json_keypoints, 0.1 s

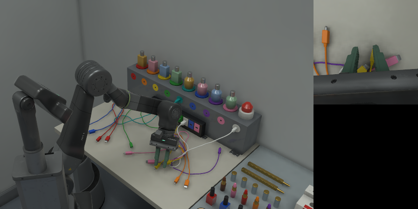R 117 -426 33, -36 22 -91, 52 85 0, 27. Base. Camera -969 -167 1068, 81 -18 -55, -20 -98 2
{"arm": {"points": [160.1, -452.1, 142.2, 105.0, -445.7, 33.2, 129.3, -405.8, 33.3]}, "base": [0.0, 0.0, 0.000]}

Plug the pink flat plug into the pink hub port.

{"arm": {"points": [167.8, -437.8, 147.0, 113.8, -447.4, 37.8, 126.1, -402.4, 37.7]}, "base": [0.1, 0.0, 0.000]}
